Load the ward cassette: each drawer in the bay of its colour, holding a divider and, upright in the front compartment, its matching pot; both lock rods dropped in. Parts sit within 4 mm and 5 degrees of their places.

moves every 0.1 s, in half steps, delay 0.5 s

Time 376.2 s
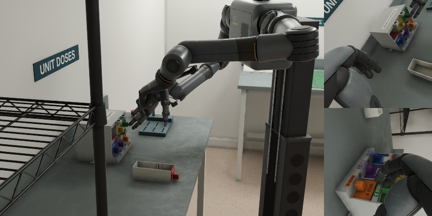C518 R470660698432573513480499402072t517502623i528590624m506591625r487540567e569604774 L494610580499600498574500433072t517498624i528409625m506409624r487460566e597547548

hold
hold
hold
hold
hold
hold
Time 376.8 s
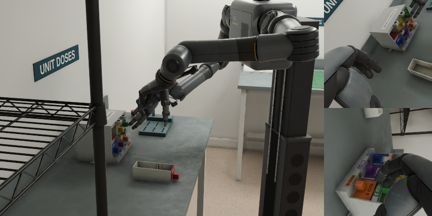C518 R470660698432572513480499402072t517502623i528590624m506591625r487540567e569604774 L494609580499600498574500433072t517498624i528409625m506409624r487460566e597547548

R511500495498500498500
R521500490499502494500
R531498489500502496500
R537492490500500502500
R535492491500500504500
R527492495500500504500
R514494497
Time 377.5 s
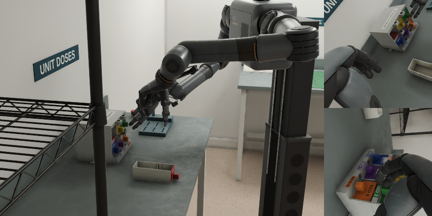C518 R471660698433573513480499402072t517502623i528590624m506591625r487540567e569604774 L494610580499600498574500433072t517498624i528409625m506409624r487460566e597547548

hold
R500502500
hold
hold
hold
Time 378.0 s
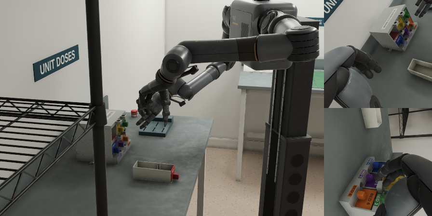C518 R479658695432572513480499402072t517502623i528590624m506591625r487540567e576605774 L494609580499600498574500433072t517498624i528409625m506409624r487460566e597547548

B500500505
B500500519
B500500538
R500500496 L502500496 B500500554
B500500558
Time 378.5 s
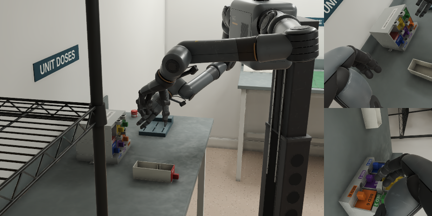C518 R479658695432572513480499402072t517502623i528590624m506591625r487540567e577605774 L494610580499600498574499433072t517498624i528409625m506409624r487460566e597547548

L505500495502498500500 B500500552
B500500537
R499500504 B500500518
L496498507
R496500507 L494500506
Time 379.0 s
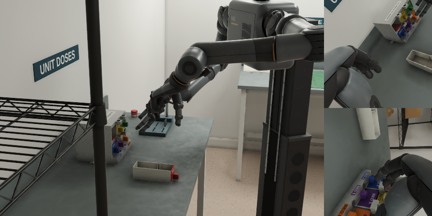C518 R478658680431573505491498400072t517502623i528590624m506591625r487540567e568605770 L506609567499600498581499442072t517498624i528409625m506409624r487460566e609547548

R499500504
hold
L503500499500502500500
hold
hold
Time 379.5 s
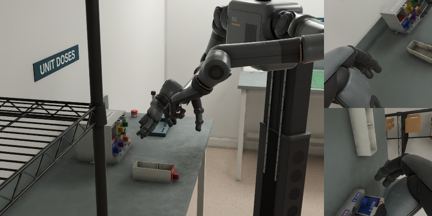C518 R479658668431572499501499400072t517502623i528590624m506591625r487540567e558605765 L517609558499600499587500451072t517498624i528409625m506409624r487460566e625546549

hold
R499488504501504498500t500505500i499494500m500496500
R498478506499512497500t500511500i499489500m500490500
R497472516499520496500t500504500i500498500m500499500
R497474530500526494500t500511500i500495500m500495499r500500498
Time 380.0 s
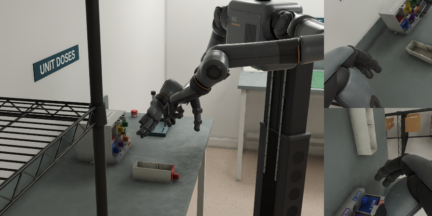C518 R479658669431572499500499400072t517502623i528590624m506591625r487540567e558605765 L517610559499600498586500449072t517498624i528409625m506409624r487460566e624547549

R493480542499532491500t500503500i500496500m500496500r500500501
R490490551499534491500t500504500m500495500r500500501
R489496555499536491500i500499500m500499500r500500501
R489498555499536491500t500510499i500495500m500496499r500500498
R490498558496538492500t500501500i500499500m500498500r500500499
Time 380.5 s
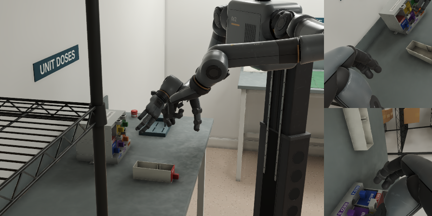C518 R479655671433574504492498400057t517510624i527583624m506584625r487540567e560606765 L516610559500600498586500450072t517498624i528409625m506409624r487460566e624547549

R490498558496538492500t500505500i500497500m500496500 L500500500
R489500555496536492500t500496500i500502500m500500501r500500501
R489500555496536492500
R488500557496536492500
R488498557494536492500
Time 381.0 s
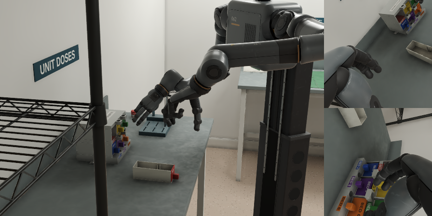C518 R477652685444580522462499408047t517516623i526579624m506580624r487540567e570608763 L517610559499600498586500450072t517498624i528409625m506409624r487460566e624547549

R488498557494536494500
R490498558494536494500
R491500556494536494500
R489500555493536496500
R488500557493536496500
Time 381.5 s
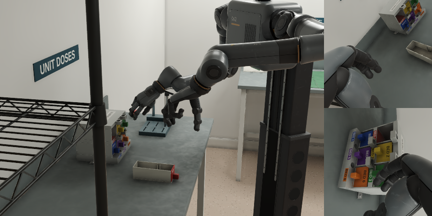C518 R474652702461585536431499428047t517515623i526579624m506578625r487540567e577610759 L517610559499600498586500450072t517498624i528409625m506409624r487460566e624547549

R488498559493536496500
R488498557492538498500
R488498557492538498500
R490500558492536498500
R490500558492536500500
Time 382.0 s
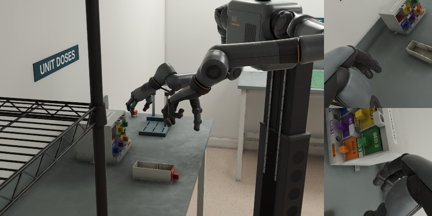C518 R472652718479589540411499455047t517515623i526579624m506579625r487540567e580612754 L517610559499600498586500450072t517498624i528409625m506409624r487460566e624547549

R490500560492536500500
R490498560492536500500
R490498558492536500500
R490500558491536501500
R490500560493536502500
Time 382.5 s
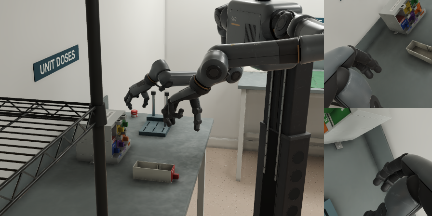C518 R469652733495593537401500488047t517515623i526579624m506579625r487540567e580614748 L517610559499600498586500450072t517498624i528409625m506409624r487460566e624547549

R492500560493536502500
R492498558492534504500e479500506
R492498558492536504500e477498514
R492500560492536504500 L502500501
R490502560492536504500
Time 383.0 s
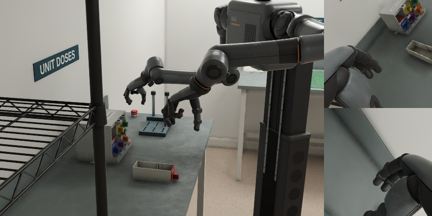C518 R467652747505596529402500519047t517515623i526579624m506579625r487540567e576616744 L517610559499600498586500450072t517498624i528409625m506409624r487460566e624547549

R490502560492536504500
R492502558494536506500
R492506558494536506500
R493510556494536506500
R493514556496536507500
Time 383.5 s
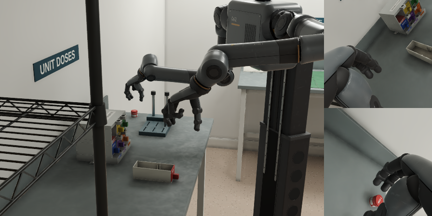C518 R465652765511598518415500553047t517515623i526579624m506579625r487540567e570616744 L517610559499600498586500450072t517498624i528409625m506409624r487460566e624547549

R493520555496536507500
R492528552496536507500
R494534546498536508500
R497542537497536510500
R498548527497534510500
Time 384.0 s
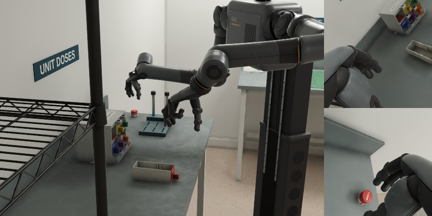C518 R463654780510599507438501578047t517515623i526579624m506579625r487540567e562617742 L517610559499600498586500450072t517498624i528409625m506409624r487460566e624547549

R499548516498532508500
R501542511500528506500
R501538504501518504500
R500532500
R500520500500502500500
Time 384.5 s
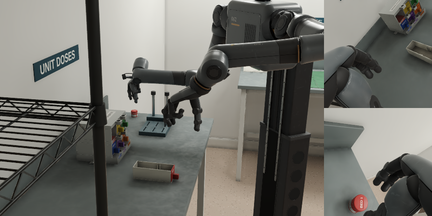C518 R461663792504600500467501594047t517515623i526579624m506579625r487540567e554616741 L517610559499600498586500450072t517498624i528409625m506409624r487460566e624547549

R500506500
hold
hold
hold
hold
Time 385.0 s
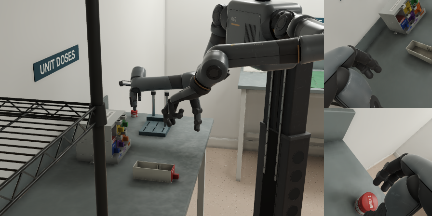C518 R460673794500600499484501599047t517515623i526579624m506579625r487540567e549615739 L517610559500600498586500450072t517498624i528409625m506409624r487460566e624547549

Re509496519
R499498502e515490547
Re518484562
Re517480566 L499498502
Re513476565
Re509470564
R498498499499500502500e504466562 L501500498
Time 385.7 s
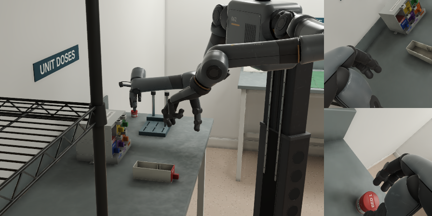C518 R461674794500600500484500599047t517515623i526579624m506579625r487540567e550615740 L517610559499600498586500450072t517498624i528409625m506409624r487460566e624547549

Re501464557
hold
hold
hold
R501512498
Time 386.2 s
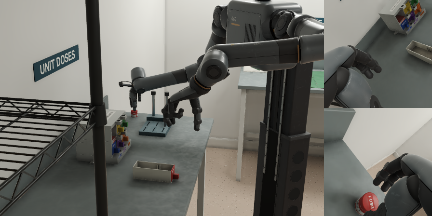C518 R461674794500600500484500599047t517515623i526579624m506579625r487540567e553609757 L517609559499600498586500450072t517498624i528409625m506409624r487460566e624547549

R503526499499500497500
R503530499
R502526501
R502518501
hold
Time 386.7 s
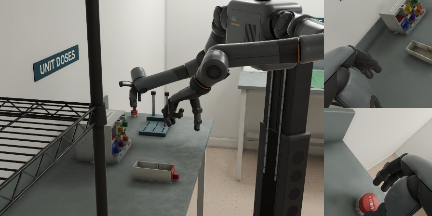C518 R460674794500600499484500599047t517515623i526579624m506579625r487540567e553605764 L517610559499600498586500450072t517498624i528409625m506409624r487460566e624547549

hold
hold
hold
hold
R501500503
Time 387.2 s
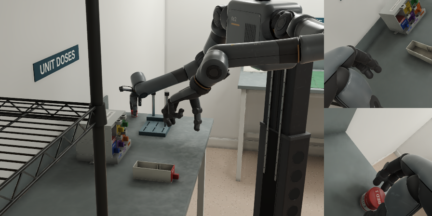C518 R461680794501600499484501599047t517515623i526579624m506579625r487540567e552606762 L517610559500600498586500450072t517498624i528409625m506409624r487460566e624547549

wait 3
Rt500505500i500495500m500495500
hold
Rt500505500m500495500
Rt500504500i500495500m500494500
Rt500503500m500495500
Rt500503500i500496500m500494500
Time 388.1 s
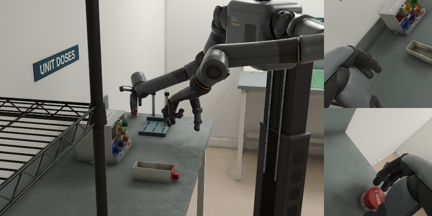C518 R461680794501600499484501599047t517515623i526579624m506578625r487540567e552606762 L517610559499600498586500450072t517498624i528409625m506409624r487460566e624547549

Rt500503500i500495500m500494500
Rt500499500i500501500m500494500
Rt500502500i500499500m500499499
Rt500507499i500498500m500499499r500500498
Rt501511498i500496499m500498498r500500497
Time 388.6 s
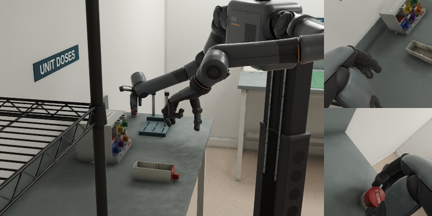C518 R461680794501600499484501599032t517521623i526571625m506569625r487540567e552606762 L517610559499600498586500450072t517498624i528409625m506409624r487460566e624547549

Rt500508499i500497499
R500490500t500508499i500496499m500495499r500500497
R500474500m500496499r500500497e508492515
R500454500
R502434501r500500497
